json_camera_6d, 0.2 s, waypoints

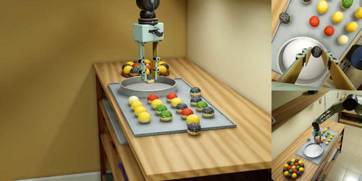R 62 -72 2101, 3 96 27, -83 17 -54, 44. Base. Camera 630, -2 -96 -28
{"arm": {"position": [0.062, -0.072, 2.101], "rotation": [0.561, 0.208, -0.801, -0.827, 0.171, -0.535], "gripper": 0.044}, "base": [0.000, 0.000, 0.000]}

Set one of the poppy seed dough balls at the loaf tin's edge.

{"arm": {"position": [0.050, -0.085, 2.153], "rotation": [0.532, 0.219, -0.818, -0.846, 0.170, -0.505], "gripper": 0.044}, "base": [0.000, 0.000, 0.000]}
